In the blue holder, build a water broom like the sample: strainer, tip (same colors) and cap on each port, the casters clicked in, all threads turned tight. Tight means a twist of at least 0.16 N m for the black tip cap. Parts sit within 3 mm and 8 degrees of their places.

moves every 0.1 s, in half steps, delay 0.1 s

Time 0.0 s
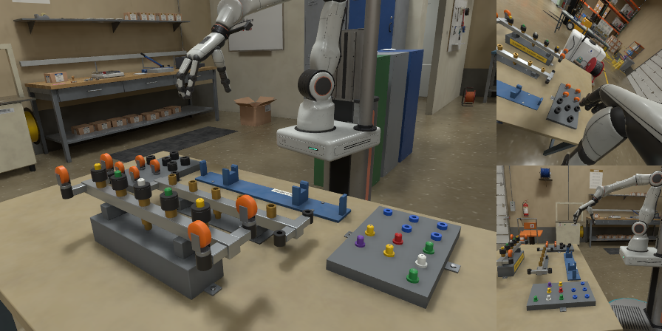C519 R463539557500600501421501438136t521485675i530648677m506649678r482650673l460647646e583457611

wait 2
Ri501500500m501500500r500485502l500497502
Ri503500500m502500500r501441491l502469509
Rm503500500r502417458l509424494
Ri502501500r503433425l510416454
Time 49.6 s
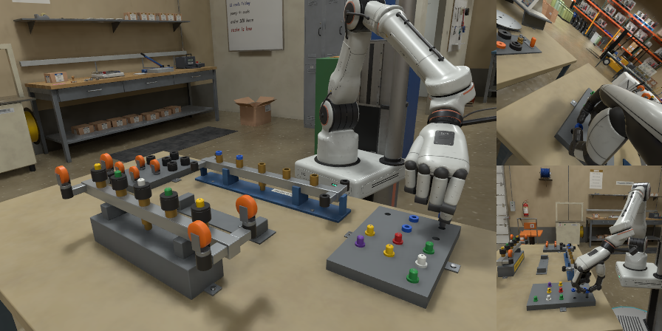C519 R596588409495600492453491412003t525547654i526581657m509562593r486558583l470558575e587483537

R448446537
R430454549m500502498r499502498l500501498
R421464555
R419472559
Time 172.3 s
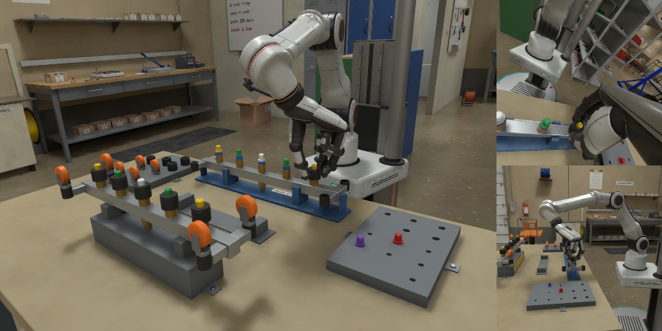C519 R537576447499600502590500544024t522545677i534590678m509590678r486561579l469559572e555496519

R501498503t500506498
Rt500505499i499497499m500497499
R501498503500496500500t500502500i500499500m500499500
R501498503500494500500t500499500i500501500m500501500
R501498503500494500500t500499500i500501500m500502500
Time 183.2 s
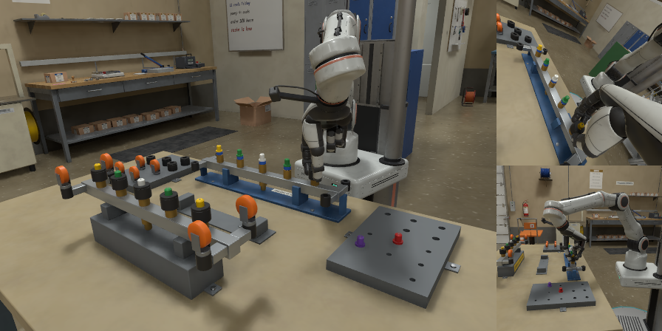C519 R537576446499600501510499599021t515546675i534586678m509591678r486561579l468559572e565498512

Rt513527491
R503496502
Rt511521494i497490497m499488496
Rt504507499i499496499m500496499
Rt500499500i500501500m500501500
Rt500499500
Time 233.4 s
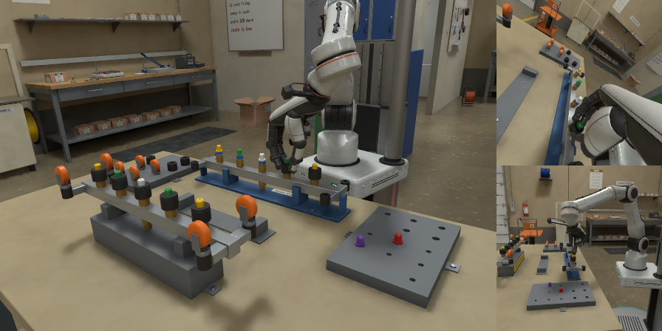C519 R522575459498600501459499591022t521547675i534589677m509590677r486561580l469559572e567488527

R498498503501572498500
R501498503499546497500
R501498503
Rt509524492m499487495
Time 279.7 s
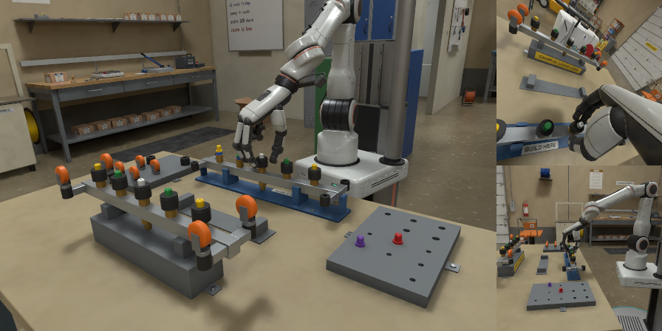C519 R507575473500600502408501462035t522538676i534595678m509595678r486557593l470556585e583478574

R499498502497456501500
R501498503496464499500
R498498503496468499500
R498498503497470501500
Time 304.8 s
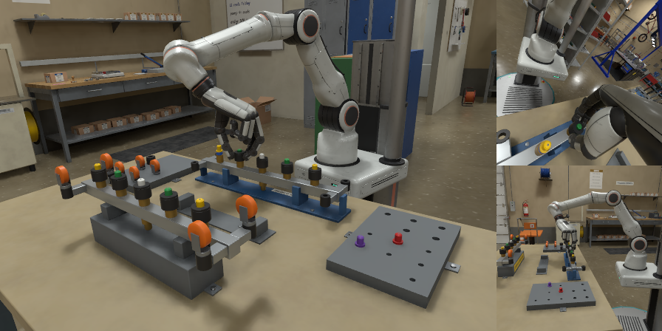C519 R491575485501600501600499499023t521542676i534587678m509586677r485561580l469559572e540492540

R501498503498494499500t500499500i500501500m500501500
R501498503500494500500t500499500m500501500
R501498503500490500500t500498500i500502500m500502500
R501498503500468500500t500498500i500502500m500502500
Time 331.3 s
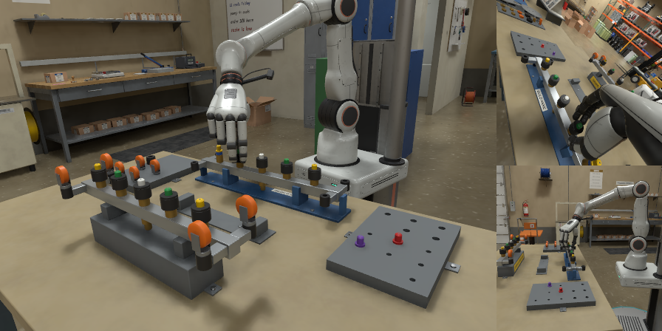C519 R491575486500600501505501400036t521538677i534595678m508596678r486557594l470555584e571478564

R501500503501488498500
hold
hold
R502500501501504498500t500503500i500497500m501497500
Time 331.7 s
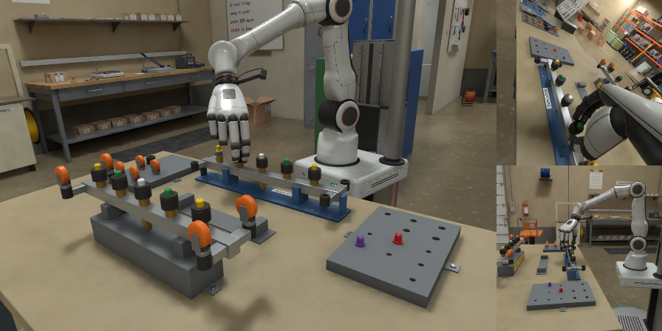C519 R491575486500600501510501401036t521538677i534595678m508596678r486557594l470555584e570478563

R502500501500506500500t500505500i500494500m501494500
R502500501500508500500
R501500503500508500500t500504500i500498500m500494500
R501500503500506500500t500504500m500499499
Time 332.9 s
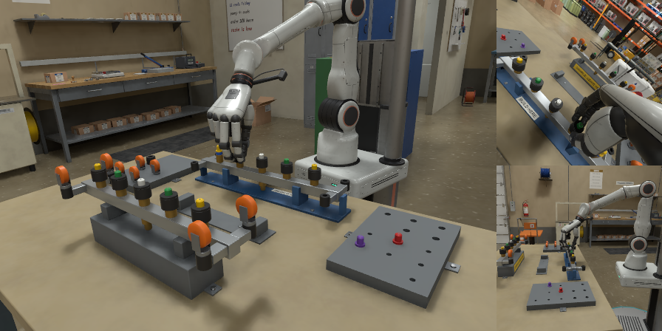C519 R491576486501600501452501412021t521547676i534589678m508589678r486557587l470557578e584478571

R503498502502534501500i497485495r500501496l500501497
R502498501502530501500
R503498502502528501500r500501496l500501497
R503498502502528501500
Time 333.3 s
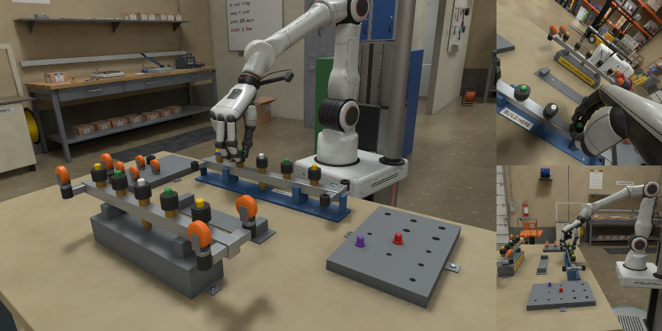C519 R491576485501600501435501424021t521547676i534589678m509589678r486558583l470558575e586478573

R503498502502528501500
R502498501502526501500t504526491r499502498l500501499
R502498501502528501500
R503498502500530500500
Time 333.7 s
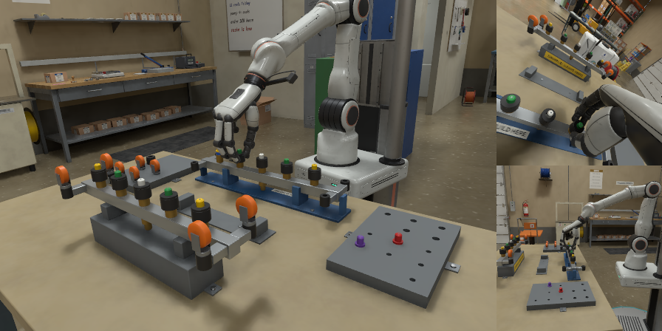C519 R491576485500600501420501440021t521546676i534589678m509589678r486560580l469559573e588478575

R503498502501530498500
R502498501503532499500
R502500501503538499500
R502500501502544501500
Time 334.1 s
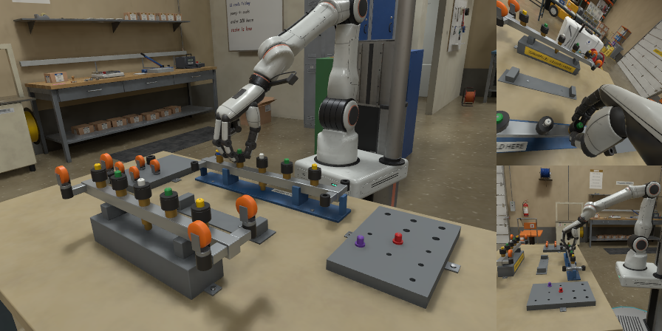C519 R491575485500600500406500465021t521547676i534589678m509589678r486560580l469560573e586478575

R502498501502550501500
R502498501503560499500
R502498501503562499500
R500498500503540499500
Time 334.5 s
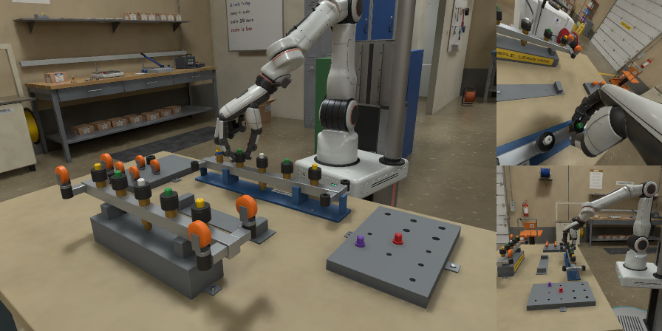C519 R491575485499600500400499501021t522546676i534589678m509589678r486560580l469560572e582478572

hold
hold
Rt502520494i498488496m499489496r500501499l500500499
R501498503500506500500t502518494i498489496m499490496
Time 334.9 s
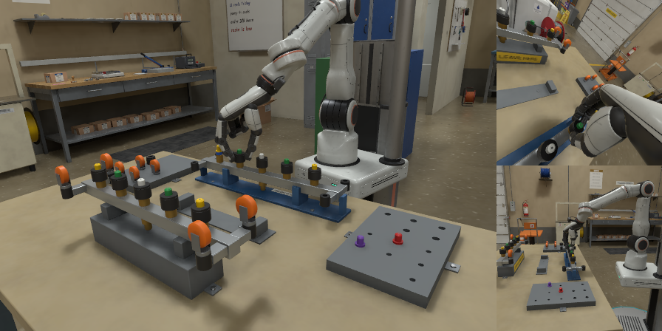C519 R491575485499600501401499513021t522546676i534589678m509589678r486560580l469560572e579477567

R501498503500532500500
R502498501500560500500l501500500
R500500500500574500500t502520494i498489497
R500500500501574498500t503523492i497487496m500488495
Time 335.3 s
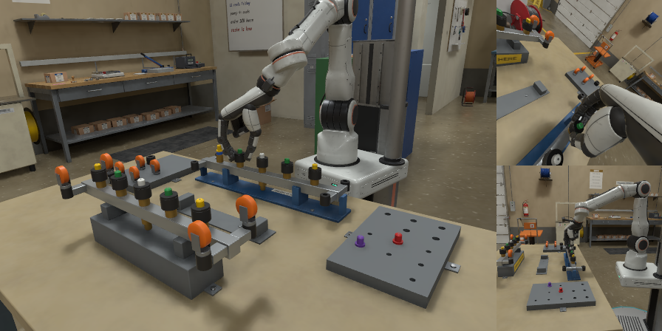C519 R491575485499600500409499542022t521546676i534589678m509589678r486561579l469560572e576478562

R500498500501548498500t503526491i497486496m500487495
Rt503527490i497485495
Rm499486495
Rt502521493i498488496m499489496
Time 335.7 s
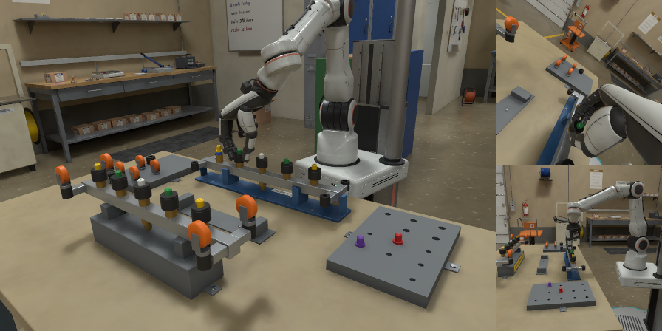C519 R491575484499600500425499566021t522546676i534589678m509589678r486561579l469560572e570479552

R502498501501506498500t502518495i498489497m499490497
R502498501501532498500t502521493i498487496m500489496
R500498500500562500500t502520494i498488496m500490496
R498500499500576500500t502522493i498487496m500489495
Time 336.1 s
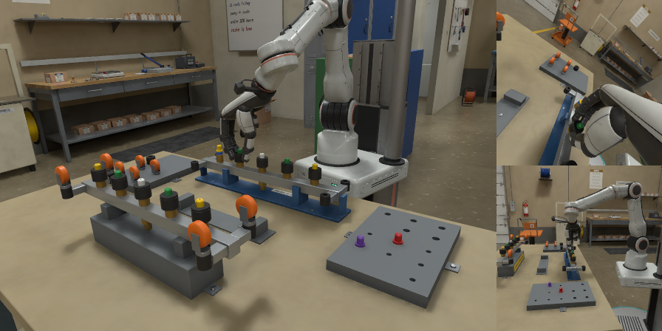C519 R491575484499600501437499578022t521546676i534589678m509589678r486561579l469560572e568480549

R499500502500572500500t503525492i497486496m499488495
R499498502501546498500t503527490i497485495m499486494
hold
hold
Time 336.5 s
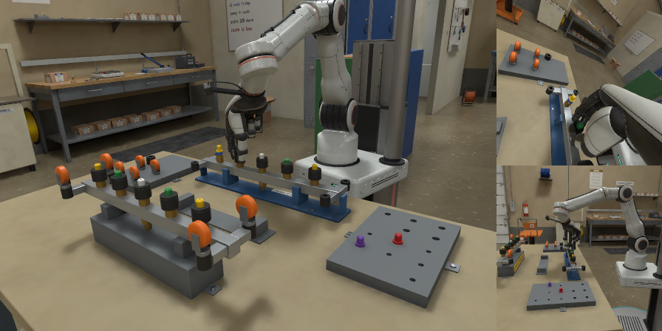C519 R491575484499600502475498597021t521546676i534588678m508588678r486561579l469560572e559485537

Rt503524492i497486495m500488495
R501498503500506500500t503527491i497485495m500487495
R501498503500534500500t503524492i498486495m500488495
R501498503500562500500t503522493i498488496m500490496
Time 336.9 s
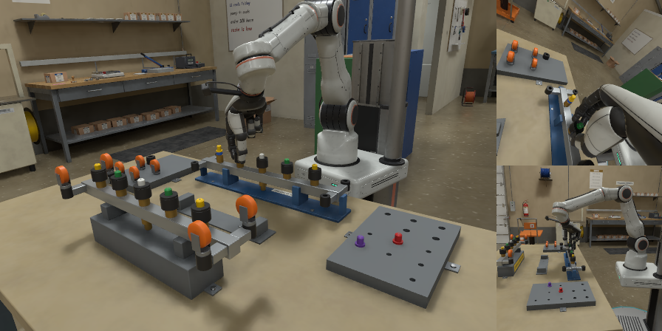C519 R491575484499600502479498598021t521546676i534588678m509588678r486561579l469560572e559486537

R499498502500576500500t503523493i498487496m500489496
R498498503500572500500t503526491i497486495m499487495
R501498503498544499500t504528490i497485495
R501498503498514499500m499486494
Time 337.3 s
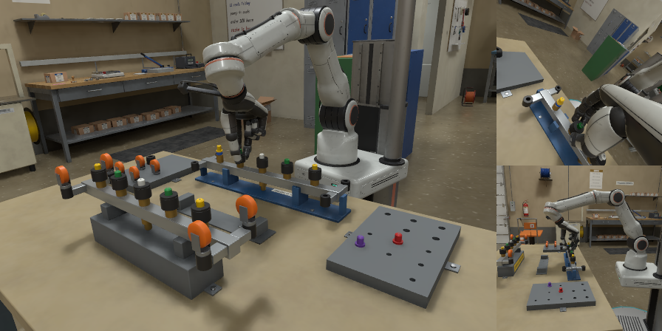C519 R490576484499600502532499595021t519546676i534588678m508589678r486561579l469560572e549492530

hold
hold
R501498503500530500500
R501498503500554500500
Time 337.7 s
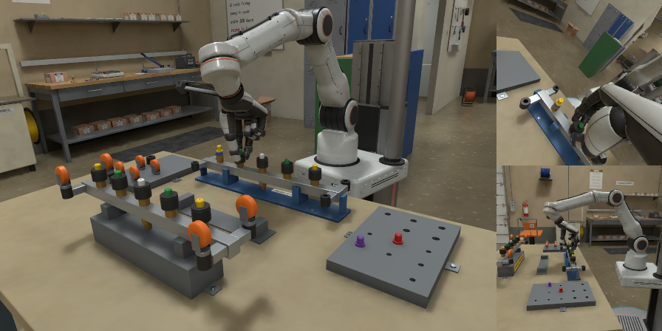C519 R490576484499600502535499594021t519546676i534587678m508589678r486561579l469560572e548492530

R499498502500540500500t507528490
Rt509525492i497488496m500487495
Rt510527491i497487496m500485494
hold
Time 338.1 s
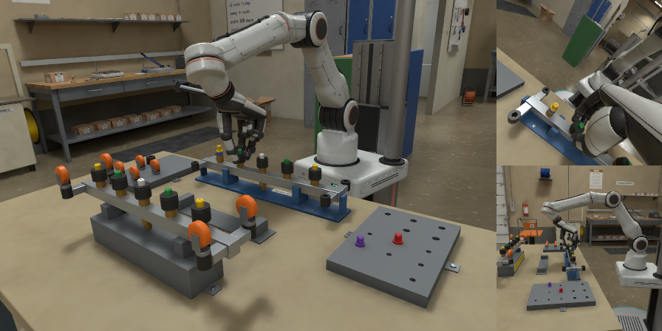C519 R490576484500600502556499583021t517546676i534587678m509590678r486561579l469560572e544494529

R501498503500506500500t510528491
R501498503500530500500t510527491i497486495
R501498503499552502500
R501498503497540501500
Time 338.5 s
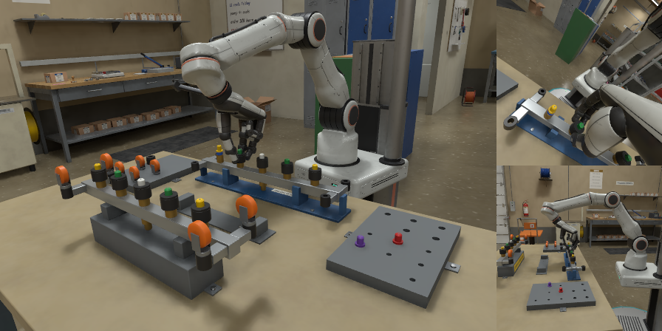C519 R490576485500600502567499574021t517546676i534587678m509590678r486561579l469560572e543495529

R501496503498516499500t512527491i497487495
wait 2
Rt511521494i498490497m499488496
Rt504507498i499497499m500496498
Rt500499500i500501500m500501500
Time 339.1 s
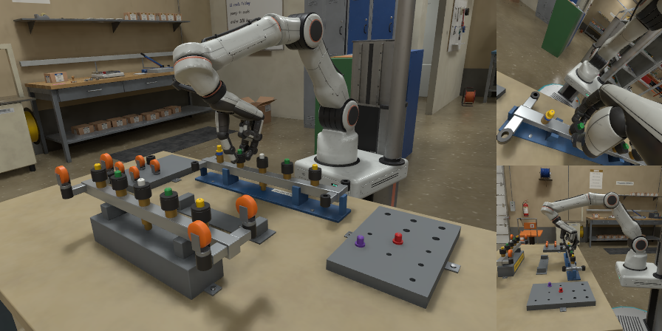C519 R490576485500600502575499566022t516545676i534587678m509590679r486561579l469560572e541495530

R502498501t500499500i500501500m500501500
Rt500499500i500502500m500501500
Rt501498500i500502500m500502500
Rt502494500i499505500m500505500r500499502l500499502
Rt504491500i499510500m500507499l501496504
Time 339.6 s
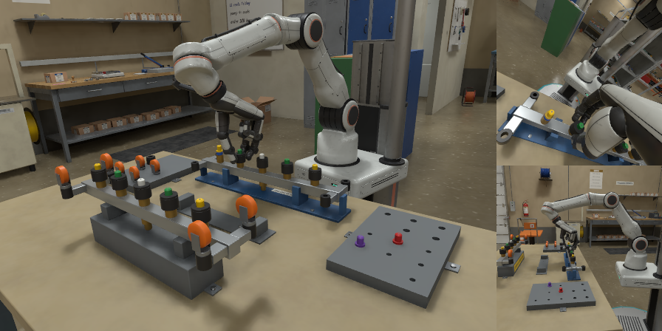C519 R490576485500600502576499565027t515543676i534590678m510593679r486561579l469560572e541495530

Rt504493501i500508500r500497508l500498506
Ri500504500m499502499r500498506l501497505
R501492503r500496506l501499507
R501468503t501500500r500498505
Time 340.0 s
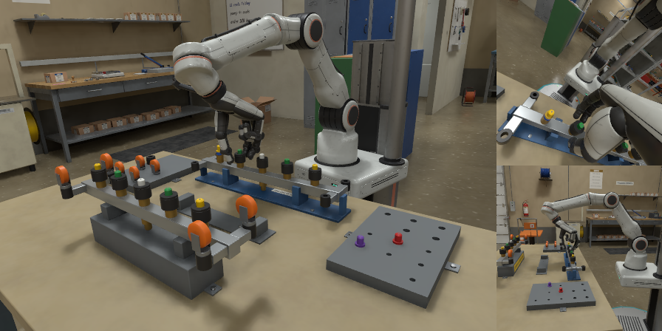C519 R490576485500600502576499565044t520534677i534599678m509599678r486558587l469556579e541495530

R497444505500496500500t501500500l501501504
R472450520500474500500r500500503l501500503
R444474537500450500500r500501502
R422490551500430500500r500501502
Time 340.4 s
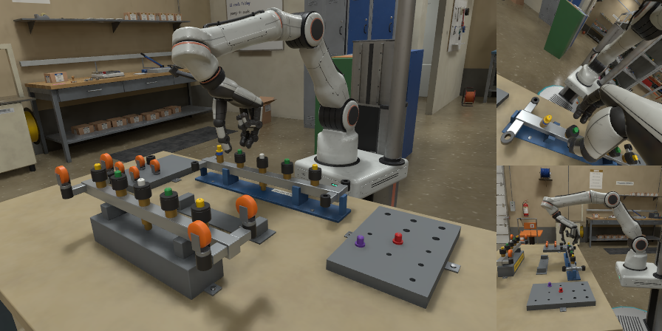C519 R488567486499600501570499571043t521534677i533599678m509599678r486556591l470556584e542494531

R415498558502420501500
R412500561502416501500
R412502559502416501500
R413504557501420503500
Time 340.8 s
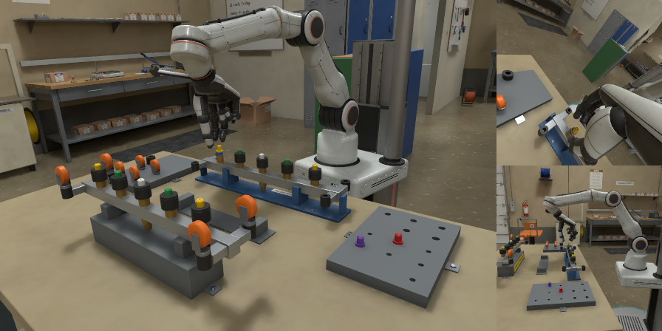C519 R467566499501600501513499599043t521534677i533599678m509599678r486557593l470555585e544491536

R416506556499422504500
R420508554499424504500
R422508551499426504500
R422510551499428504500
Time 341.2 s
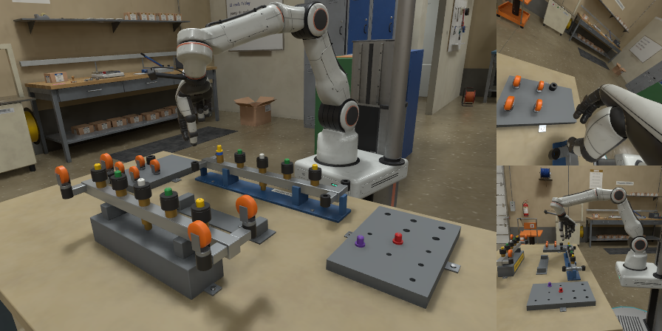C519 R449568511502600502456500590043t521534677i533599678m509599678r486557593l470555585e549486546

R424512552498428506500
R424516552497428505500
R426518551497430505500
R429520548497432505500
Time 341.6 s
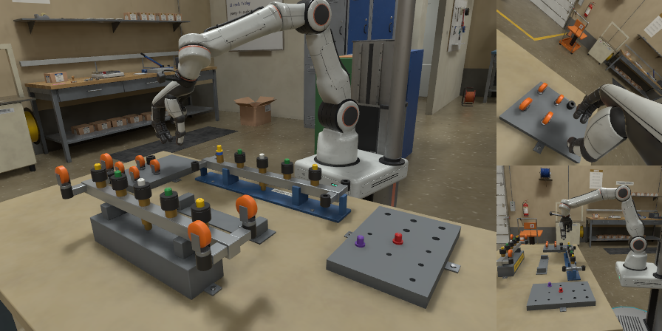C519 R432572522503600502416502554043t521534677i533599678m509599678r486557593l470555585e550483554

R435522545497438505500
R443524541498446506500
R453526533498456506500
R463530526497468505500
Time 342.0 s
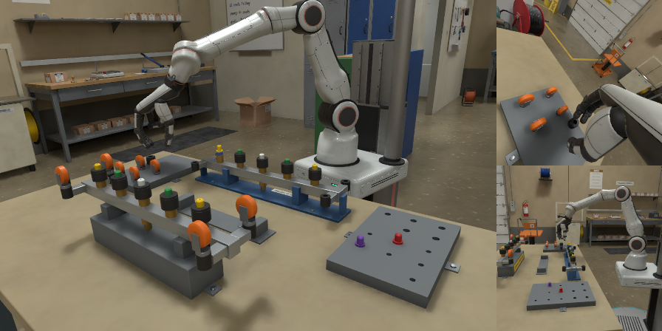C519 R419577530503600502401503516043t521534677i533599678m509599678r486557593l470555585e547484558

R474534521497478505500
R488522511
R498506503
hold
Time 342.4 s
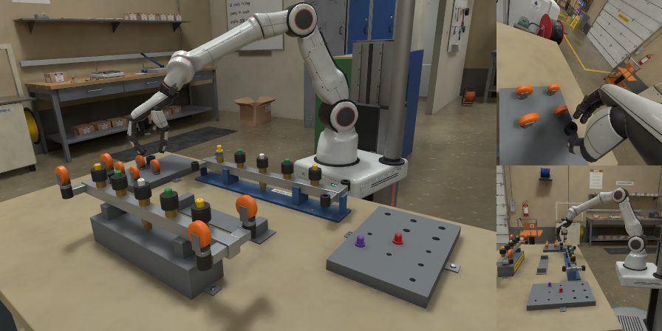C519 R413583533502600502400502498043t521534677i533599678m509599678r486557593l470555585e542486560

R502500501499500502500
hold
hold
hold
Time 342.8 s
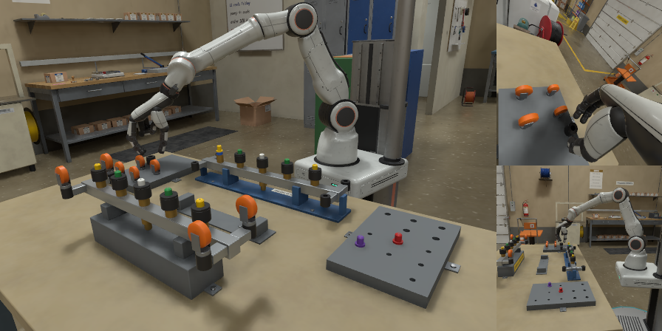C519 R413583534501600501400501498043t521534677i533599678m509599678r486557593l470555585e542486560

hold
R503498499
R504498498
hold
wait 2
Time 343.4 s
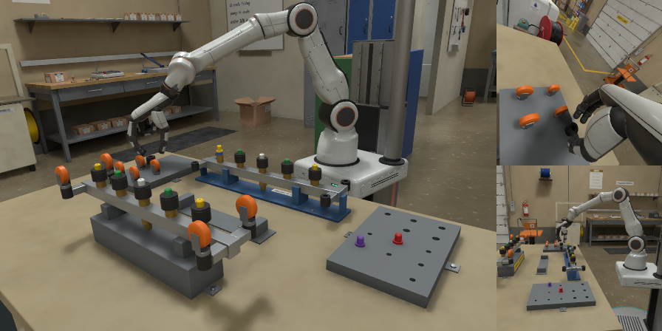C519 R413583533501600501400501498043t521534677i533599678m509599678r486557593l470555585e542486560

R498508499
R496518499
R497526501
R500524500
R502520501
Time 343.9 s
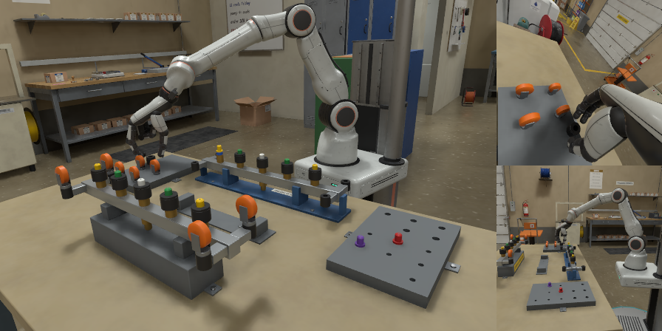C519 R412588533501600501400501498043t521534677i533599678m509599678r486557593l470555585e540487559

R502514501
hold
hold
R502498501
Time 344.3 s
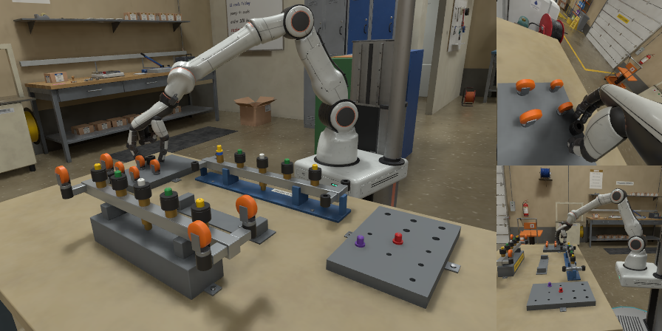C519 R412591533501600501400501498043t521534677i533599678m509599678r486557593l470555585e539487559

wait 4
R502496501
hold
hold
hold
Rt500505500i500496500m500496500
hold
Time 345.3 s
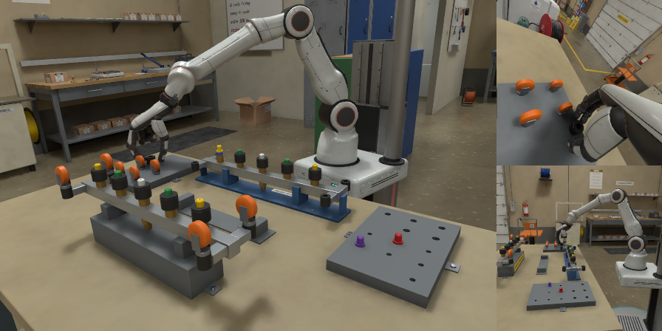C519 R412591533501600501400501498043t521534677i533599678m509599678r486557593l470555585e539487559

Rt500505500i500496500m500496500
Rt500504500i500496500m500496500
Rt500504500i500496500m500496500
Rt500504500i500496500m500496500
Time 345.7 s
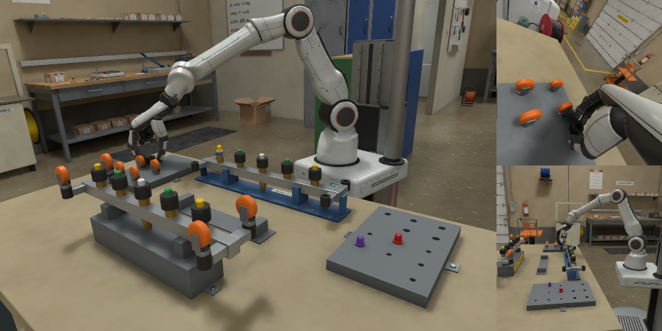C519 R412591533501600501400501498032t521540677i533594678m509594678r486557593l470555585e539487559

Rt500504500i500496500m500496500
Rt500499500i500495500m500496500
Rt500504499i500498500m500499500
Rt501515496i499495498m500496498r500501497l500501497
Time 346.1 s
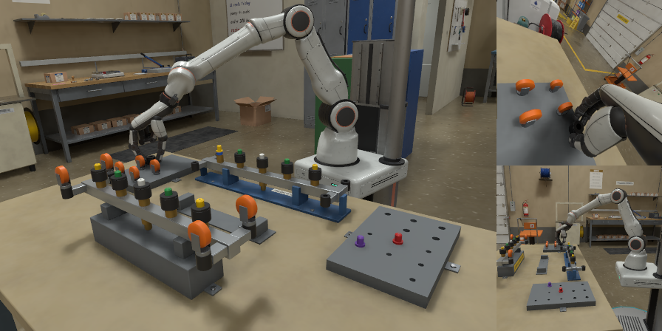C519 R412591533501600501400501498026t521542677i534589678m509589678r486557593l470555585e539487559

Rt503524493i499492497m500492496r500500496l501500496
Rt503525492i498489496m500490495r500500496l501501496
R502492501i498488496m500488495r500500496l501501496
R502480501r500500496l501501496
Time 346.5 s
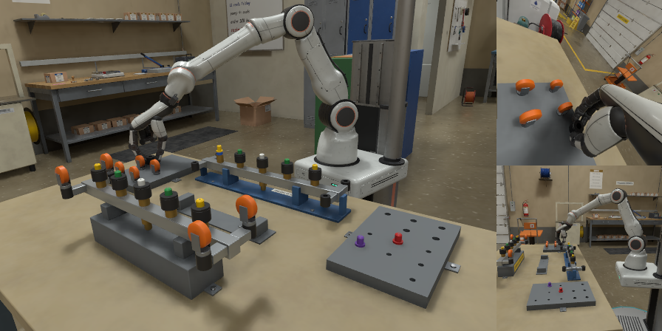C519 R412591533501600501400501498022t521546676i534589678m509589677r486557589l470556581e539487559

R502468501m499489496r500501496
R503464499r500501496l500501497
R507458497500492500500
R517448492500482500500r499501496l500501497
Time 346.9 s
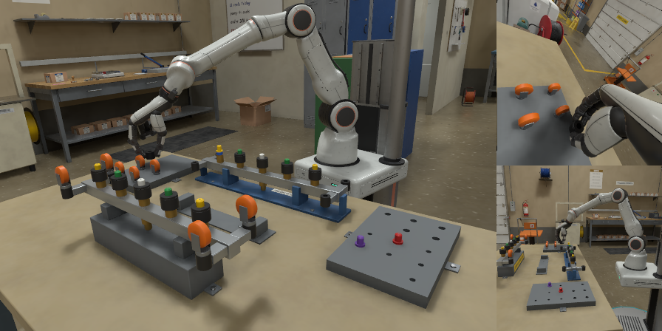C519 R412585533501600501400501498022t521546676i534589678m508589677r486558584l470557577e541486560

R525446488500472500500
R533458484500466500500r499502498l500501497
R534470482498462499500
R535476480498460499500r500502499l500501499
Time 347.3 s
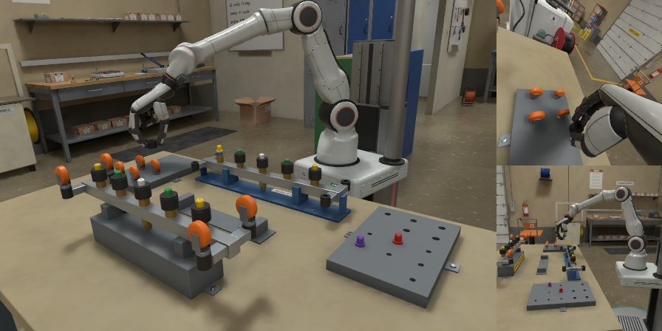C519 R418575530500600502403500475022t521546676i534589678m508589677r486559580l469559573e548483562

R538480480498458499500
R541482479498454499500
R543482479497452498500
R546482475497448498500
